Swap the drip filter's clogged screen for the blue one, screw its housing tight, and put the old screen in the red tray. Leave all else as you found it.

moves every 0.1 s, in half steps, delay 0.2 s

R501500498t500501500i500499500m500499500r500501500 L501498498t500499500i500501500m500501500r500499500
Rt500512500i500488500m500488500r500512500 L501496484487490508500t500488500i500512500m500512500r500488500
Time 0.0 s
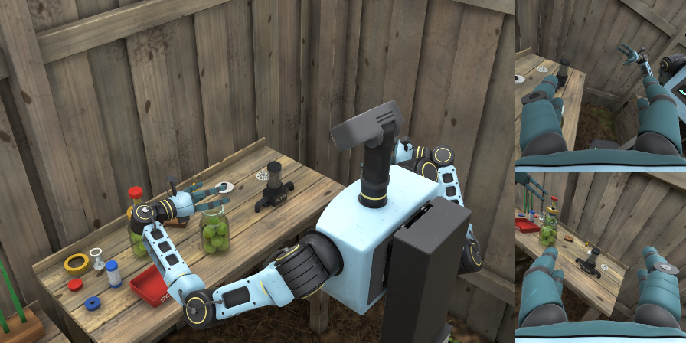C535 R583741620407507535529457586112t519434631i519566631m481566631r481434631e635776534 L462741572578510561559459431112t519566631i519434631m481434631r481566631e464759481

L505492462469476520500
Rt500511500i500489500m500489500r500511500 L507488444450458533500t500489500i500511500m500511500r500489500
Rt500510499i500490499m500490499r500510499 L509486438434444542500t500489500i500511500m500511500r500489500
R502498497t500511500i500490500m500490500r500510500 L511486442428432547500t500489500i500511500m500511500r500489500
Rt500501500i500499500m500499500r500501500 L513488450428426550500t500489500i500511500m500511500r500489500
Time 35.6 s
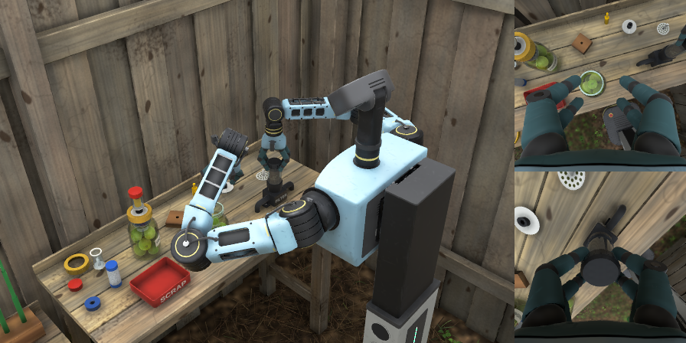C535 R509777657500600500599500485030t519477630i519524631m481524631r481477630e585726660 L466744592476586545588500547051t519534631i519466631m481466631r481533631e455736507

Ri501473489m501473489r501525490
Rt499518494i501473489m501473489r501526490
R503492500 L506500502
R503468500 L522510525500502500500
R503436500 L541522553500504500500
R503402500i501473488m501473489r501526489 L561528580500506500500
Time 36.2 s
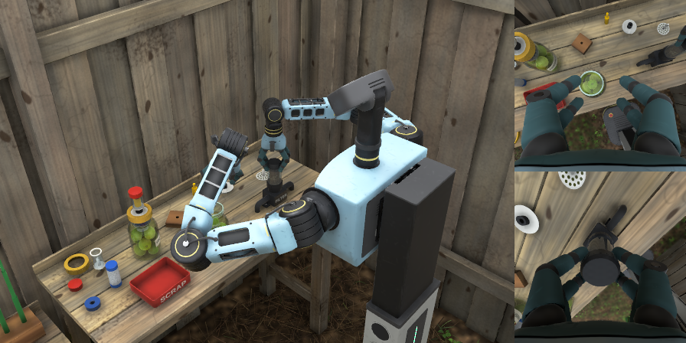C535 R509778657500600500599500486031t519477630i519524631m481524631r481477630e585726660 L466744592476586545588500547051t519534631i519466631m481466631r481533631e455736507

R506382502t499519493i501471487m501471488r501528488 L574528596500510500500
R519386511505504506500t499522492i501467485m501468485r501531486 L582524606502514501500
R537404521514510512500t499524491i501464482m501465483r501535483 L584522610502518501500
R556438535521518519500t499525490i501463480m501463481r501536481e573476515 L586520611502522501500
R571468545526522523500i501463480m501463481r501536481e600486514 L587520610502524501500
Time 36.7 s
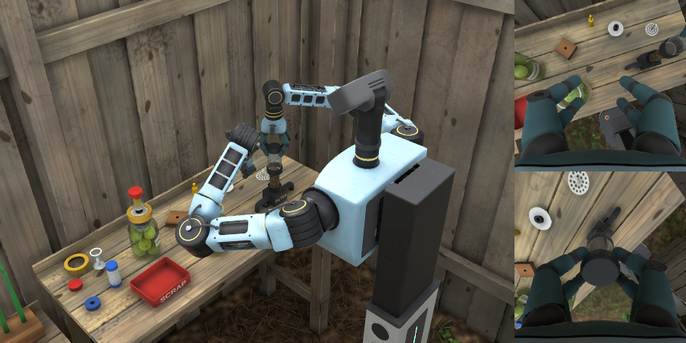C535 R509759658499600501599501486030t519477630i519524631m481524631r481477630e585720660 L477750608479587545591500543051t519534631i519466631m481466631r481533631e457738524

R583492553529524525500i501463480m501463481r501536481 L585522609502526501500
R587504556529524525500i501463481m501463481r501536482 L582528609503526500500
R589510558527524524500i501463481m501463481r501536482 L579538607503526500500
R588512559526522523500i501463481m501463481r501536482 L575550602503526500500
R581510555521518519500i501463480m501463481r501536481 L569570590503526500500e559518559
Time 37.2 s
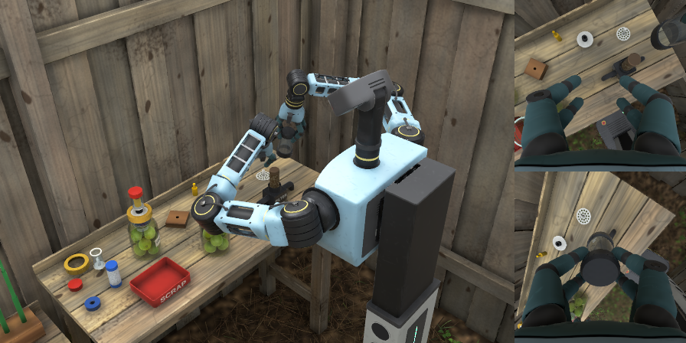C535 R521752667486597517595518475030t519477630i519523630m481523631r481477630e606717663 L493754629485587547596500529051t519534631i519466631m481466631r481533631e466738546

R573508549517514514500t499523491i501466483m501466483r501533484 L559586576503522500500e555530544
R562504541511508508500t499517494i502473489m502473489r502526489 L541598553503516500500e544540524
R549502532507506505500i502473489m502473489r502526490 L526602533503510500500
R531498519i502473489m502473489r502526490 L512598514503506500500
Ri502473489m502473489r502526490 L505588503
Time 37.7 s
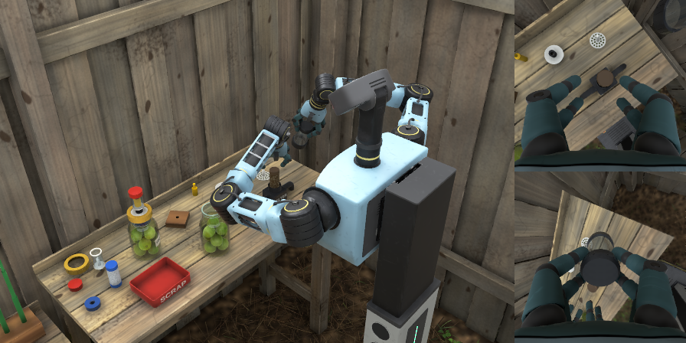C535 R539755681475590535586538466030t519477630i519524631m481524631r481477630e627719659 L508769651494587549599500511051t519534631i519466631m481466631r481533631e477741557

Ri502473489m502473489r502526489 L501572498
R501498498t499520493i502469486m502470486r502530486 L500556497
Rt499523492i502466484m502466484r502533484 L501536496
Rt499525490i502463481m502463481r502536481
Ri502463480m502463481r502536481
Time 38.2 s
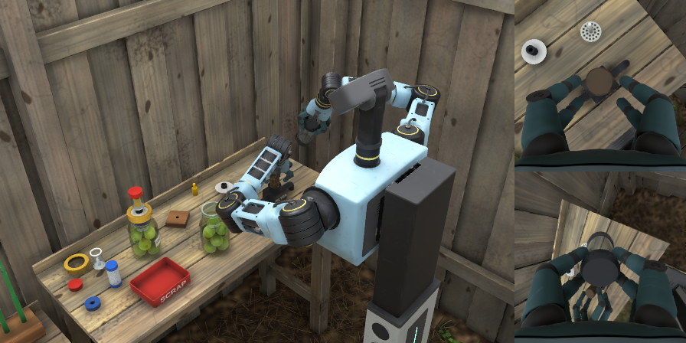C535 R542755683474589537585539465030t519477630i519524631m481524631r481477631e632719657 L509787653495587550600500509051t519534631i519466631m481466631r481533631e480748556

Ri502463480m502463481r502536481
Ri502463480m502463480r502536481
Ri502463480m502463480r502536481
Ri502463480m502463480r502536481
Ri502463480m502463481r502536481
R499498494i502463480m502463481r502536481 L498498496
Ri502463480m502463481r502536481
Ri502463480m502463481r502536481
R498498496i502463480m502463481r502536481
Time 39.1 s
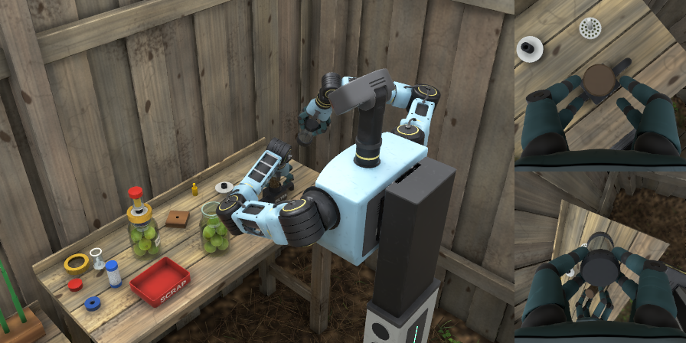C535 R543755684474589537586539465030t519477630i519523630m481523630r481477630e632719657 L509789653496586550600500509051t519534631i519466631m481466631r481533631e480749556

Ri502463480m502463481r502536481
Ri502463480m502463481r502536481 L500498497
Ri502463480m502463481r502536481
Ri502463480m502463481r502536481 Lt500488500i500512500m500512500r500488500
Ri502463480m502463481r502536481
Ri502463480m502463481r502536481 Lt500488500i500512500m500512500r500488500
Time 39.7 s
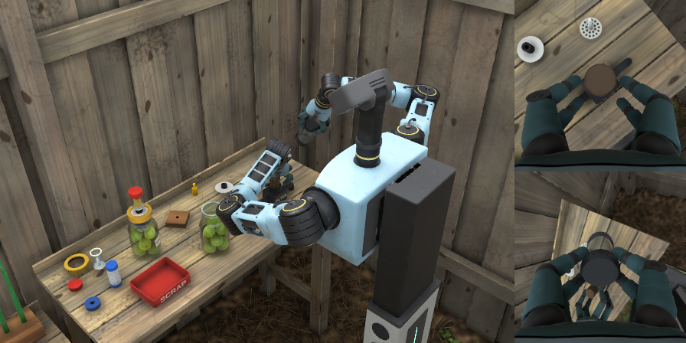C535 R542755683475589537586539465030t519477630i519523630m481523630r481477630e631719657 L509789653496586550600500509051t519534631i519467631m481467631r481533631e480749555

Ri502463480m502463481r502536481 Lt500496499i500507499m500507499r500493499
Ri502463480m502463481r502536481 Lt500491497i500515495m500514495r500486495
Ri502463480m502463481r502536481 Lt500486495i500523491m500521492r500480492
Ri502463480m502463481r502536481 L501484496m500518493
Ri502463480m502463481r502536481 L501456496t500485496i500522492
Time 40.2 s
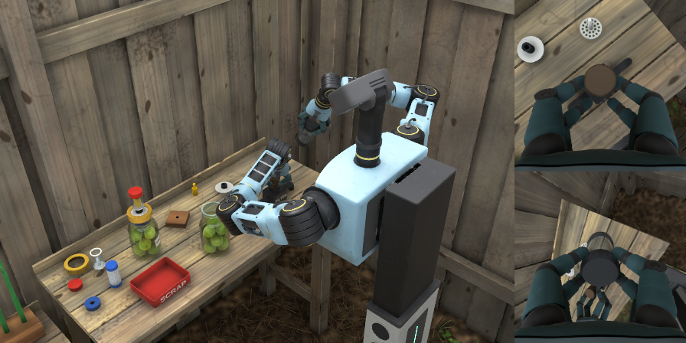C535 R542755683474589537586539465030t519477630i519523630m481523630r481477630e631719657 L509789653496586550600500509029t519522631i519477631m481484629r481516629e480749555

Ri502463480m502463480r502536480 L497422493t500487496i500520493m500502499r500497499
Ri502463480m502463480r502536480 L492390490500498500500t500489497i500518495m500500501r500500501
Ri503463480m503463481r503536481 L483372479500494500500t500490498i500515496m500498502r500502502e483454507
Rt498524490i503463480m503463480r503536481 L472368463500490500500t500492498i500514496m500496502r500503502
Ri503463480m503463480r503536481 L457374446500484500500t500493499i500512497m500496502r500504502
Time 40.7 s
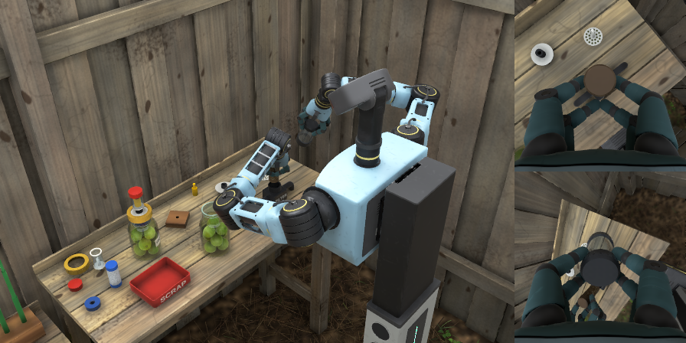C535 R542755683474589537586539465030t519477630i519523630m481523630r481477630e631719657 L508776652495586550600500509029t519522631i519477631m481493626r481507626e478745556

Ri503463480m503463480r503536481 L442386433500478500500t500495499i500510498m500494502r500506502
Ri503463480m503463480r503536481 L430400419500474500500t500496499i500508498m500493502r500506502
Ri503463480m503463480r503536481 L422414409500472500500t500496499i500506499m500494502r500506502
Ri503463480m503463480r503536481 L417426403499470502500t500497499m500495501r500505501e451482441
Ri503463480m503463480r503536481 L413440397497468500500t500496499i500507498m500498500r500502500e449476433
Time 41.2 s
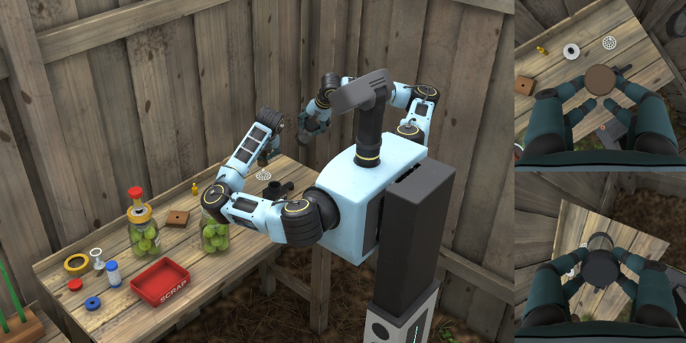C535 R542755683474589537586539465030t519477630i519523630m481523630r481477630e631719657 L499754642490586550598500521030t519522631i519477631m481487629r481513629e470736552

Ri503463480m503463480r503536481 L410452395497468500500t500495499i500509498m500500499e445466418
Ri503463480m503463480r503536481 L405462392497466500500t500493498i500511497m500504499r500496499e444454402
Ri503463480m503463480r503536481 L404472389497466500500t500492497i500513496m500506498r500494498e451464395
Rt499524491i503463480m503463480r503536481 L404480386498464499500e458466385
Ri503463480m503463480r503536481 L404490386500464500500t500493498m500503499r500497499e470472383
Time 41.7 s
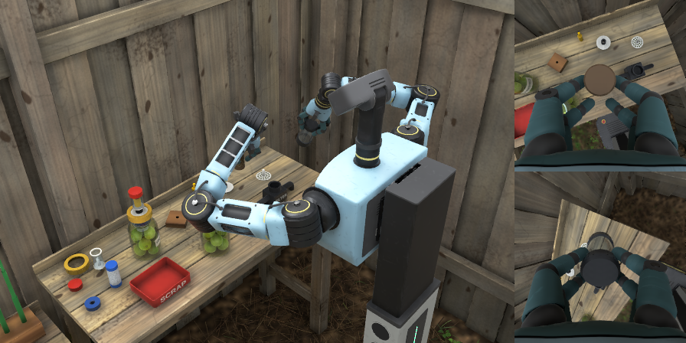C535 R542755683474589537586539465030t519477630i519523630m481523630r481477630e631719657 L480741619478586546590500543029t519522631i519477632m481485629r481515629e459730537

Ri503463480m503463480r503536481 L403498388500464500500e479478380
Ri503463480m503463481r503536481 L404508389497464500500
Ri503463480m503463481r503536481 L404516389497464500500
Ri503463480m503463480r503536481 L404524389498466499500
Ri503463480m503463480r503536481 L406532390500466500500
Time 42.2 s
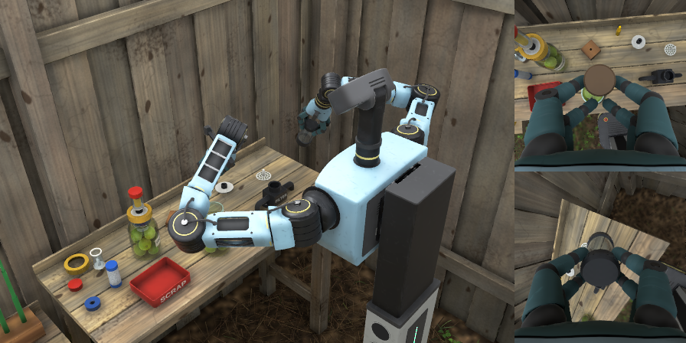C535 R542755683474589537586539465030t519477630i519523630m481523630r481477630e631719657 L460740596467586539577500564029t519522631i519477631m481489628r481511628e453725512

Ri503463480m503463480r503536481 L409542392500466500500
Ri503463480m503463480r503536481 L413550395499468502500
Ri503463480m503463480r503536481 L416560400497468500500i500512497m500499501r500501501
Ri503463480m503463480r503536481 L419570404497470500500
Ri503463480m503463480r503536481 L424584413499472502500r500501500
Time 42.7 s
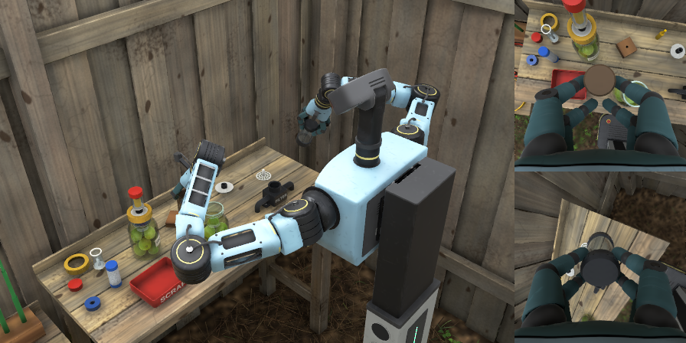C535 R542755683474589537586539465030t519477630i519523630m481523630r481477630e631719657 L441748574460586530559499580029t519522631i519477631m481489628r481511628e457725487

Ri503463480m503463480r503536481 L431596420499474502500
Ri503463480m503463480r503536481 L442604430500478500500t500494499i500511497m500499500
Ri503463480m503463480r503536481 L454610443500482500500r500501500
Ri503463480m503463480r503536481 L468606458500488500500
Ri503463480m503463480r503536481 L481600472499492502500
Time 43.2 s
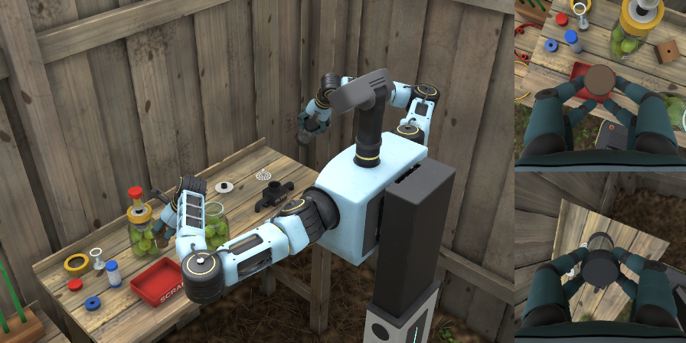C535 R542755683475589537586539465030t519477630i519523630m481523630r481477630e631719657 L426767557455587522543500590029t519522631i519477631m481488629r481512628e465722471

Ri503463480m503463480r503536481 L490588483
Ri503463480m503463480r503536481 L497572490i500510497m500499500r500501501
Ri503463480m503463480r503536481 L501552496
Ri503463480m503463480r503536481
Ri503463480m503463480r503536481
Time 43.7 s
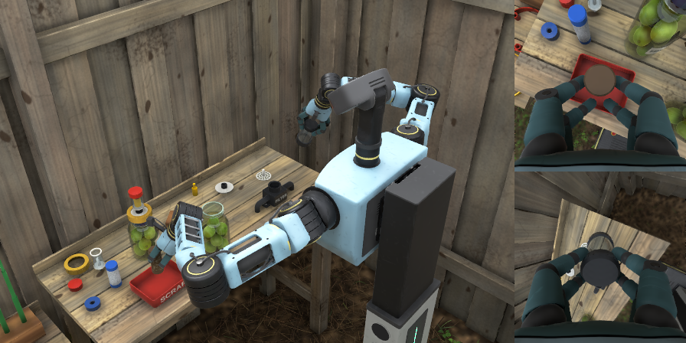C535 R542755683475589537586539465030t519477630i519523630m481523630r481477630e631719657 L422786552453586519539501592029t519522631i519477631m481487629r481513629e467724469

Ri503463480m503463480r503536481 Lt500494499
Ri503463480m503463480r503536481
Ri503463480m503463480r503536481
Ri503463480m503463480r503536481
Ri503463480m503463480r503536481 Lt500495498i500509497m500499500r500501500
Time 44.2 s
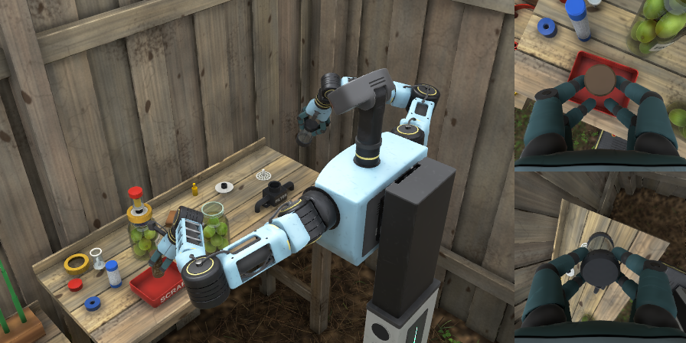C535 R542755683475589537586539465030t519477630i519523630m481523630r481477630e631719657 L422789552453586519539501592029t519522631i519477631m481486629r481514629e467725469

Ri503463480m503463480r503536481 Li500508498m500498501
Ri503463480m503463480r503536481 L503500500t500495499r500502500
Ri503463480m503463480r503536481 Lt500494498i500510497m500501500r500499499
Ri503463480m503463480r503536481 Lt500492498i500513496m500504499r500496499
Ri503463480m503463480r503536481 Lm500505498
Ri503463480m503463480r503536481 Li500514496
Ri503463480m503463480r503536481 Li500513496m500501499
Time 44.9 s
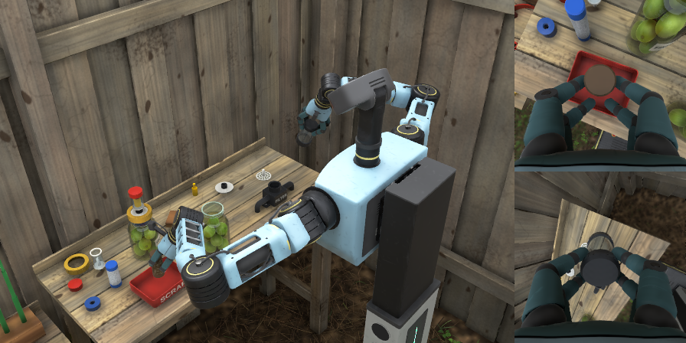C535 R542755683475589537586539465030t519477630i519523630m481523630r481477630e631719657 L422789552453586519539501592029t519522631i519477631m481486629r481514629e466725469

Ri503463480m503463480r503536481 L503502500t500493498i500512496m500499500r500501500
Ri503463480m503463480r503536481 L503518500i500511497m500498501
Ri503463480m503463480r503536481 L501536498t500494499m500498501r500502501
Ri503463480m503463480r503536481 L501548498
Ri503463480m503463480r503536481 L501552498r500501500
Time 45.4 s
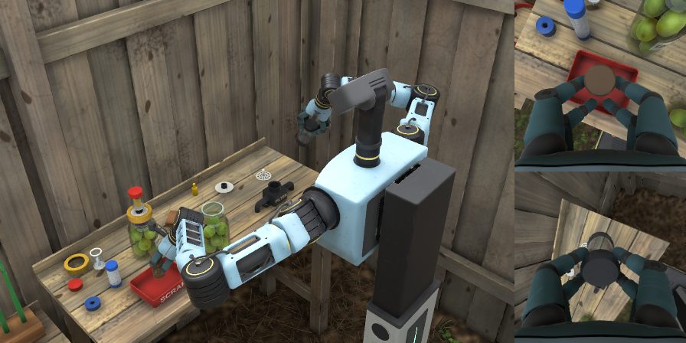C535 R542755683475589537586539465030t519477630i519523630m481523630r481477630e631719657 L422790552453586519539501592029t519522631i519477631m481488628r481512628e466725469

Ri503463480m503463480r503536481 L501546498i500510497
Ri503463480m503463480r503536481 L503536500
Ri503463480m503463480r503536481 L504522498i500509498m500498501r500502501
Ri503463480m503463480r503536481 Lt500495499
Ri503463480m503463480r503536481 L501502498
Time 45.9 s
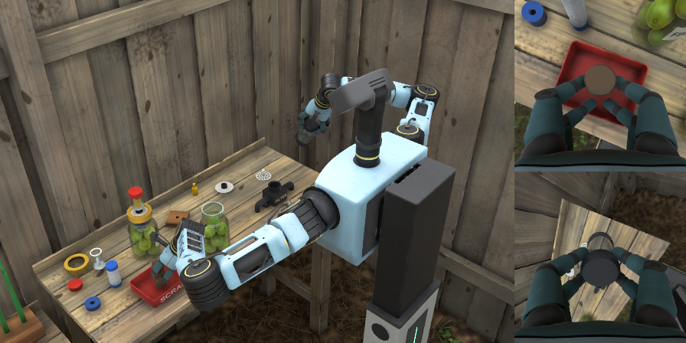C535 R542755683475589537586539465030t519477630i519523630m481523630r481477630e631719657 L422800552454586519539501592029t519523631i519477631m481487629r481513629e466728471

Ri503463480m503463480r503536481 Li500509498
Ri503463480m503463480r503536481 Li500508498m500499500r500501500
Ri503463480m503463480r503536481
Ri503463480m503463480r503536481 Lt500498499i500504499
Ri503463480m503463480r503536481 L501498498t500501500i500501500m500501500r500499500
Ri503463479m503463480r503536480 Lt500502500i500498500m500498500r500502500
Ri503463479m503463480r503536480 L500496500t500504500i500496500m500496500r500504500
Ri503463480m503463480r503536480 L500478500t500510500i500489500m500486501r500514501
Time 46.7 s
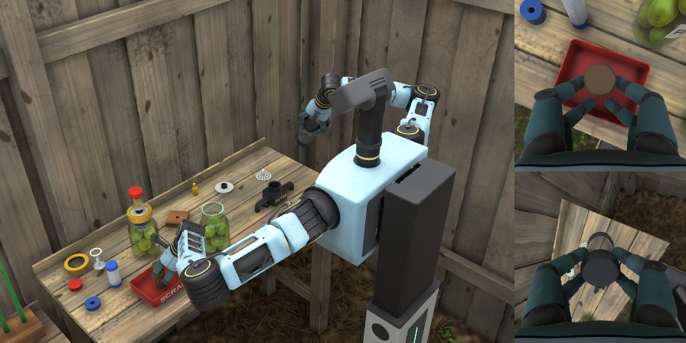C535 R542755683475589537586539465030t519477630i519523630m481523630r481477630e631719657 L422800552453586519539501592031t519524631i519476631m481485629r481515629e466729471

Ri503463480m503463480r503536480 L501450498t500513499i500486499m500482501r500519501
Ri503463480m503463480r503536480 L491422499502496501500t500509500i500491500m500484501
Ri503463480m503463480r503536480 L474404502502492501500m500489501r500511501
Ri503463480m503463480r503536480 L442410506502486501500
Ri503463480m503463480r503536480 L410436510500478503500
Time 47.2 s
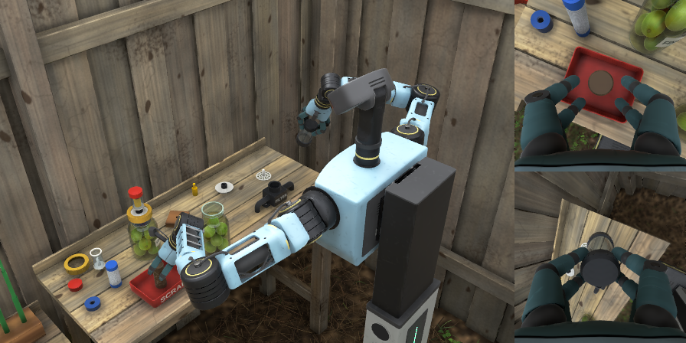C535 R542755683475589537586539465030t519477630i519523630m481523630r481477630e631719657 L421792552453586519538500592056t519536631i519464631m481468631r481532631e466727470

Ri503463480m503463480r503536480 L390464511502474504500
Ri503463480m503463480r503536480 L384486512501472506500
Ri503463480m503463480r503536480 L393500510501474506500
Ri503463480m503463480r503536480 L407512508501476506500
Ri503463480m503463480r503536480 L427520507501480506500
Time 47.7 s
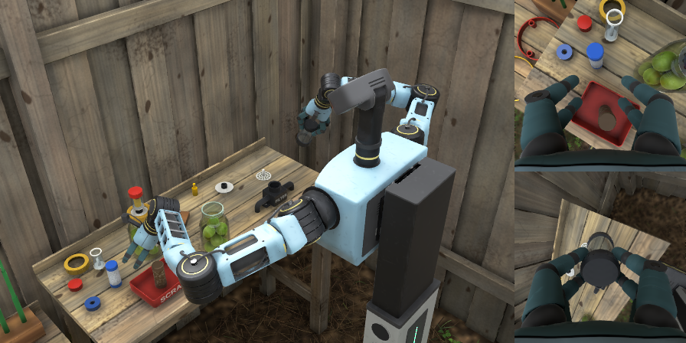C535 R542755683475589537586539465030t519477630i519523630m481523630r481477630e631719657 L401782554449585512523500597057t519536631i519463631m481465631r481535631e462729477

Ri503463480m503463480r503536480 L449528503501486506500
Ri503463480m503463480r503536480 L470528501
Ri503463480m503463480r503536480 L486520500
Ri503463480m503463480r503536480
Ri503463480m503463480r503536480
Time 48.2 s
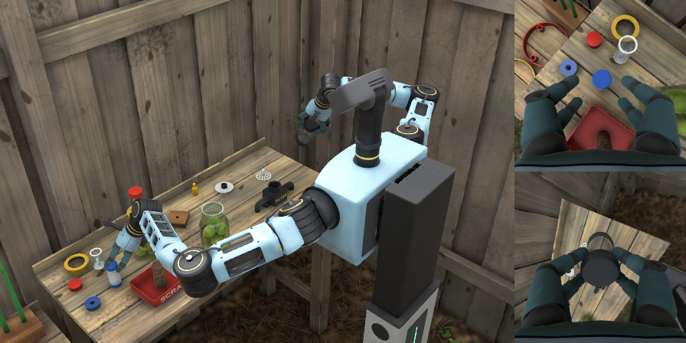C535 R542755683475589537586539465030t519477630i519523630m481523630r481477630e631719657 L388786555446584507512500599057t519536631i519463631m481465631r481536631e459735486

Ri503463480m503463480r503536480
Ri503463480m503463480r503536481
Ri503463480m503463480r503536481 L502502501m500501500r500499500
Ri503463480m503463480r503536481 L498522503t500495499i500507499m500508499r500492499
Ri503463480m503463480r503536480 L493542507t500497500i500503500m500502500r500498500
Ri503463480m503463480r503536480 L494558505t500493500i500510499m500510499r500490499
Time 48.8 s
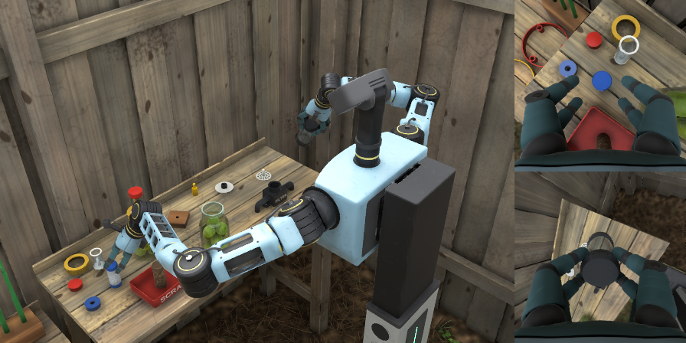C535 R542755683475589537586539465030t519477630i519523630m481523630r481477630e631719657 L388788555446584507512500599057t519536631i519464631m481465631r481535631e459735487

Ri503463480m503463480r504536481 L497560505t500500501i500500501m500498500r500502500
Ri503463480m504463480r504536481 L500552500t500501500i500499500m500498500r500502500
Rt499523492i504463480m504463480r504536481 L501544498t500502500
Ri504463480m504463480r504536480
Ri504463480m504463480r504536480 L501512498
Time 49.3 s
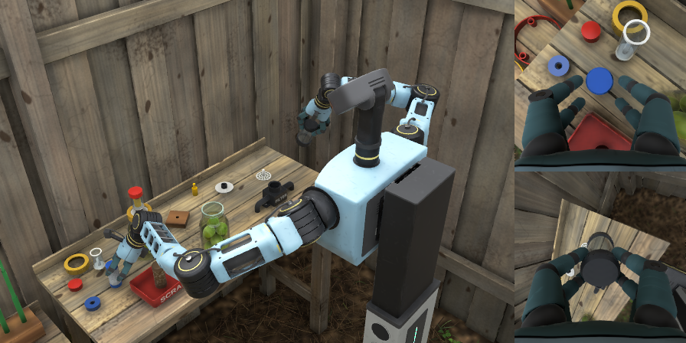C535 R542755683475589537586539465030t519477630i519523630m481523630r481477630e631719657 L387799556446584506512500599048t519533631i519468631m481468631r481532631e459739490

Ri504463480m504463480r504536480
Ri504463480m504463480r504536480
Ri504463480m504463480r504536480
Ri504463480m504463480r504536480
Ri504463480m504463480r504536480 Lt500488500i500512500m500512500r500488500
Ri504463480m504463480r504536480
Ri504463480m504463480r504536480 Lt500489500i500512500m500511500r500489500
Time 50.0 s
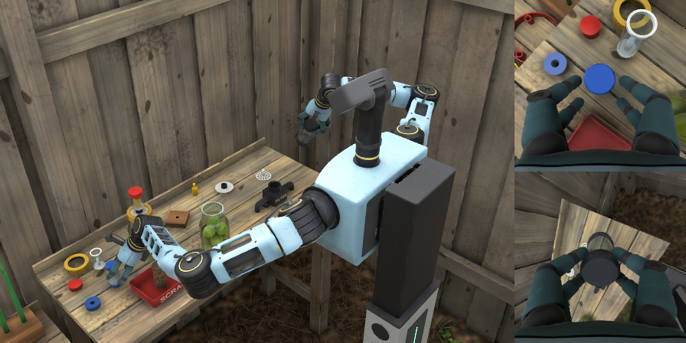C535 R542755683475589537586539465030t519477631i519523630m481523630r481477630e631719657 L387801556446584507512500599050t519533631i519467631m481467631r481533631e459740491

Ri504463480m504463480r504536480 Lt500495498i500508498m500507498r500493498
Ri504463480m504463480r504536480 Lt500490497i500516495m500514496r500486496
Ri504463480m504463480r504536480 Lt500485494i500523491m500520492r500480492
Ri504463480m504463480r504536480 L503484500t500486495i500522492m500516494r500484494
Ri504463480m504463480r504536480 L503456500t500485495m500510496r500490496
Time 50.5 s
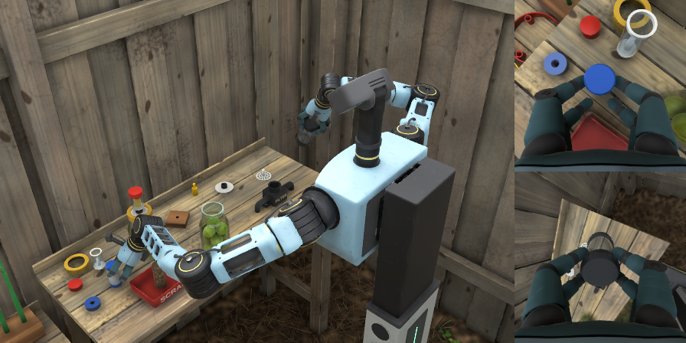C535 R542755683475589537586539465030t519477631i519523630m481523630r481477630e631719657 L387801556446584507512500599029t519522631i519477631m481485629r481516629e459740491

Ri504463480m504463480r504536480 L508422499t500488497i500519494m500502500r500498500
Ri504463480m504463480r504536480 L516392499500502500500t500489497i500517495m500499501r500501501
Ri504463480m504463480r504536480 L532374500500506500500t500491498i500515496m500498502r500502502
Ri504463480m504463480r504536480 L548370502500510500500t500492498i500513496m500496501r500504501
Ri504463480m504463480r504536480 L567374506500514500500t500493499i500512497m500495502r500505502
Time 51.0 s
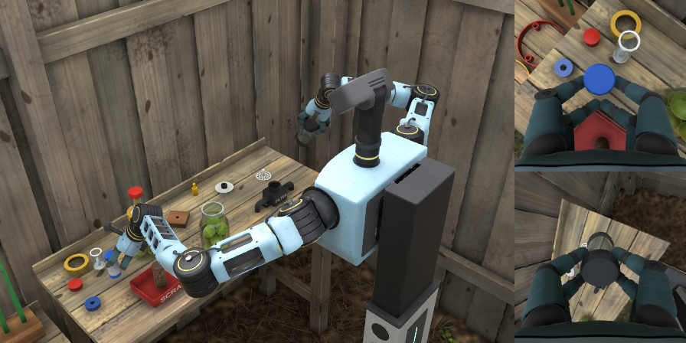C535 R542755683475589537586539465030t519477631i519523630m481523630r481477630e631719657 L388791557446584507512500599028t519521631i519477631m481493626r481507626e459737488

Ri504463480m504463480r504536480 L582382509500518500500t500494499i500510498m500494502r500506502
Ri504463480m504463480r504536480 L594392512500522500500t500495499i500509498m500495502
Ri504463480m504463480r504536480 L605404515498524499500r500504501
Ri504463480m504463480r504536480 L611412519498526499500i500508498m500497501
Ri504463480m504463480r504536480 L618422524500528497500
